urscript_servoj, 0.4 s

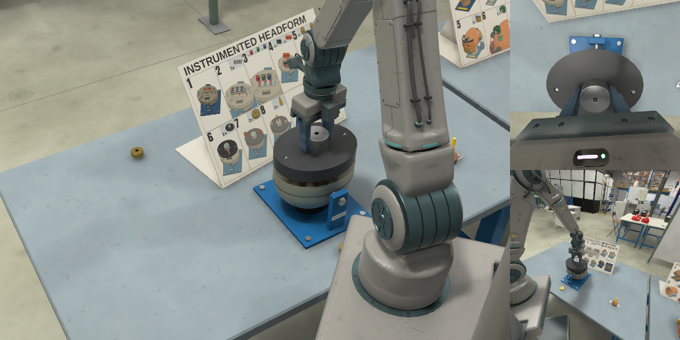R joints 54 20 -1 128 1 32 -21, 284 -313 192, 0 0 -100, -56 -83 0, 51. Torso joints 598. Base. Camera 82 771 1079, 22 -71 -66, -95 -30 1
servoj([0.9385, 0.3541, -0.0131, 2.2263, 0.0109, 0.5641, -0.3637])
rq_move(136)
set_torso([0.598])
set_base([0.000, 0.000, 0.0000])

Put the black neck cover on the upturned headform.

servoj([0.9375, 0.3648, -0.0138, 2.2295, 0.0113, 0.5494, -0.3637])
rq_move(159)
set_base([0.000, 0.000, 0.0001])
